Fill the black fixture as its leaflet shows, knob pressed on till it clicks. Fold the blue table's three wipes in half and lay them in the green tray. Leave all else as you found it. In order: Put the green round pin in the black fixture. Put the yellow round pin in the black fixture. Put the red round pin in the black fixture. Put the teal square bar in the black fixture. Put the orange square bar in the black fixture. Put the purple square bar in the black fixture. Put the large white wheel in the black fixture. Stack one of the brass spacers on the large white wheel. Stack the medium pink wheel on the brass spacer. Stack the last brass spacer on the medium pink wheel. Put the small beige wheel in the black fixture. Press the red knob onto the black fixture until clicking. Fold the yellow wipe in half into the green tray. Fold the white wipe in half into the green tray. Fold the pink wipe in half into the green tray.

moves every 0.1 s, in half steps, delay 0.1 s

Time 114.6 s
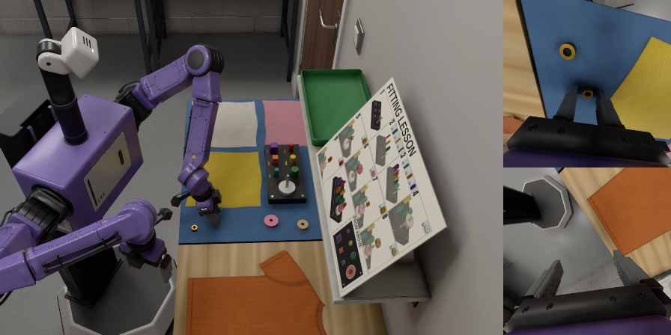C549 R442783409499600500593501462094e367734372 L478842491527596501495500600036e471727547

hold
hold
hold
L500500500500500500464
hold
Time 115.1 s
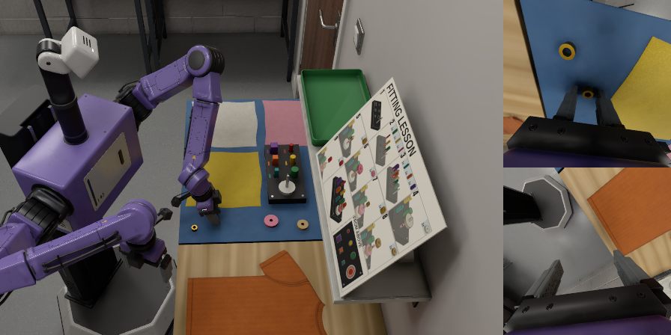C549 R442783409499600500593501462094e367734372 L478842492527596501495500600036e471727547

hold
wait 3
L499492502
L501484502
L507470504
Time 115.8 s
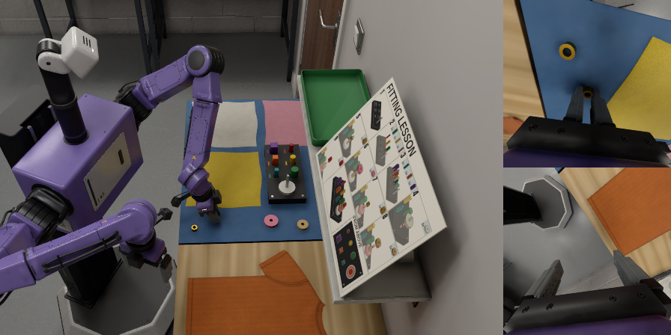C549 R442783409499600500593501462094e367734372 L478842492527596501495500600017e471727547

L516462509
L534458518e489492551
L554460528e492500562
L570464537e495508567
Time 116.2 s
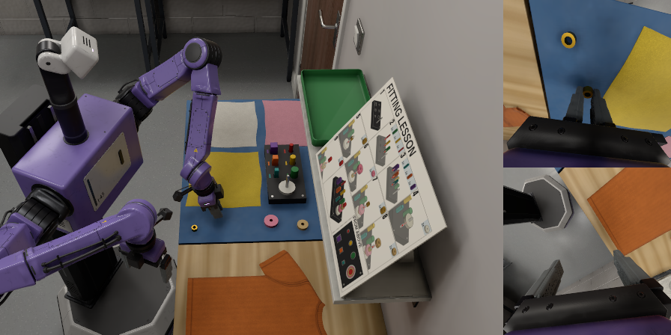C549 R442783409500600500593501462094e367734372 L481835493527596501495500600017e469725553

L578466539e494510565
L578468541e493512560
L578466539e493514554
L580466540e494514548
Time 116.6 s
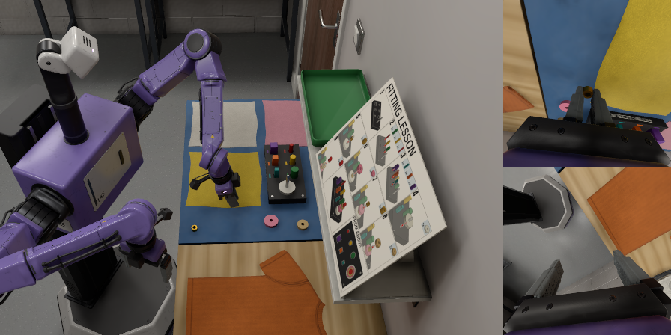C549 R442783409499600500593501462094e367734372 L494829500527596501495500600017e468726566

L580466540e494516542
L580468540e496516536
L580468542e497516532
L580466542e499516527
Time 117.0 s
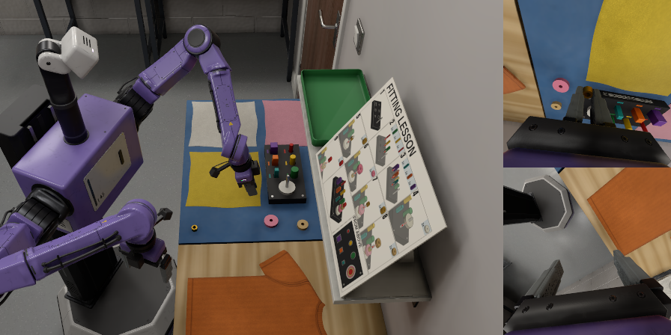C549 R442783409499600500593501462094e367734372 L509823507527596501495500600017e467729575

L578468539e500516521
L579472537e504516514
L575478536e508516507
L568490532e510516501
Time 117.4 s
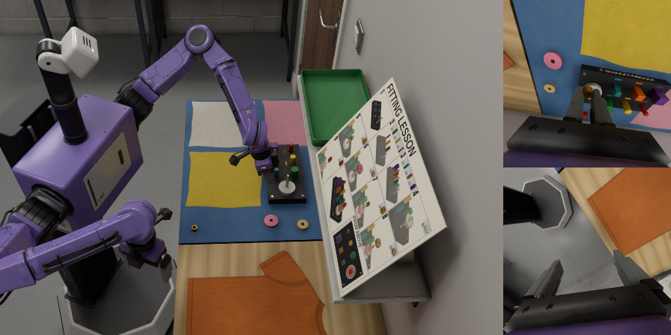C549 R442783409500600500593501462094e367734372 L524817514527596501495500600017e467733579

L557500525e511516497
L541504516e512514495
L526504510
hold
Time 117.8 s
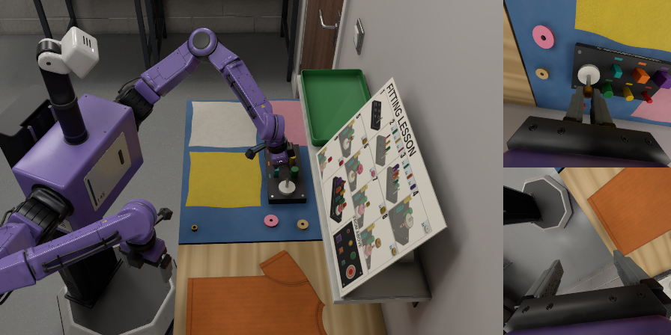C549 R442783409499600500593501462094e367734372 L535816519527596501495500600017e469736579

L504500501
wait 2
L500500500
L502502499
L502506499
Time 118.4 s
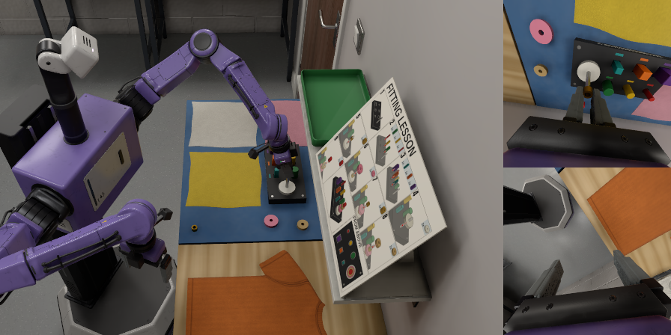C549 R442783409499600500593501462094e367734372 L537817519527596501495500600017e470736578

L501510498
L500512500
L500512500
L500512500
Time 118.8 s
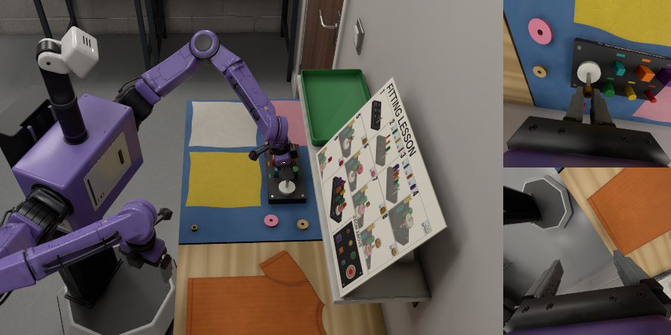C549 R442783409499600500593501462094e367734372 L537818519527596501495500600017e470736578

L498514499
L498512499
L500512500
L500512500
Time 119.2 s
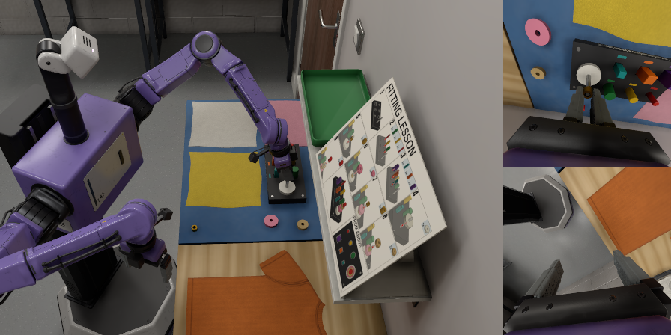C549 R442783409499600500593501462094e367734372 L537821519527596501495500600017e471737577

L500512500
L500512500
L500512500
L500514500
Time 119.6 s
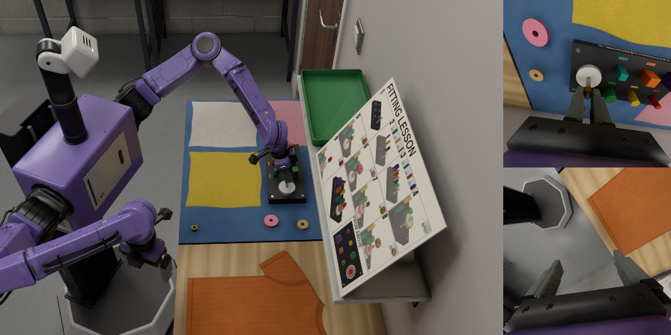C549 R442783409499600500593501462094e367734372 L537823519527596501495500600017e471738577

L500512500
L500512500
L500512500
L500512500
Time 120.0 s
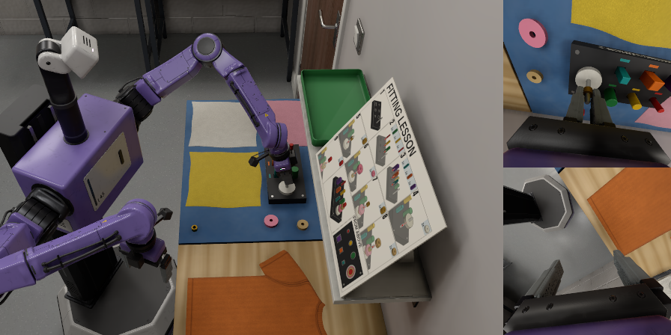C549 R442783409499600500593501462094e367734372 L537825519527596501495500600017e472738577

L500512500
L500512500
L498512499e504510501
L498512499
